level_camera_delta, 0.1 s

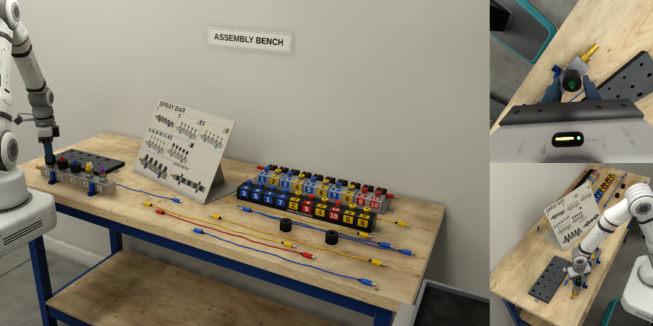R -714 649 1645, 0 100 0, -31 0 95, 44. Base. Camera 741, 1 38 93, 100 -1 0

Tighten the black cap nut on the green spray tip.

R500500500500483500484 B500500500
